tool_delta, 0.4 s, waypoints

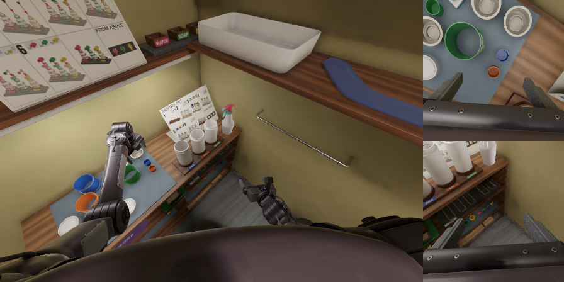R 200 664 260, -9 62 78, 99 0 12, 104. L -415 669 420, -11 99 4, 35 0 94, 108. Base. Head -7 53. Camera 1649, 0 80 60, 100 0 0

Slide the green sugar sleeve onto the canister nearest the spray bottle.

R500500500 L531457539503493466500 B500500500
